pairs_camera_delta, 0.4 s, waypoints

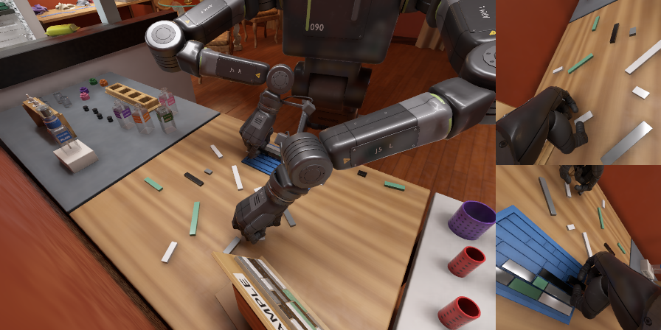R 35 -40 738, 3 51 86, -63 68 -38, 3, tips 18 33 107, 18 58 108, 7 44 65, -10 43 57, -22 41 52. L 28 144 543, 19 71 67, 97 -22 -4, 10, tips 17 -30 106, 18 -64 108, 7 -44 74, -10 -40 66, -21 -39 59. Base. Camera 490, -6 -74 -67

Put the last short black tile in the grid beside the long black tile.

R: position x=+2 y=+8 z=+8 rotation rx=-0.9 ry=-0.3 rz=+1.0 grip=-3 thumb thumb_x=+1 thumb_y=+3 thumb_z=-2 index index_x=+1 index_y=-5 index_z=-3 middle middle_x=+0 middle_y=+0 middle_z=+1 ring ring_x=+0 ring_y=+0 ring_z=+0 little little_x=+0 little_y=+0 little_z=+0 | L: position x=+1 y=+10 z=+10 rotation rx=+0.1 ry=+0.4 rz=+0.3 grip=-1 thumb thumb_x=+0 thumb_y=-1 thumb_z=+0 index index_x=+0 index_y=+1 index_z=+0 middle middle_x=+0 middle_y=+0 middle_z=+0 ring ring_x=+0 ring_y=+0 ring_z=+0 little little_x=+0 little_y=+0 little_z=+0 | base forward=+0 left=+0 turn_left=+0.0
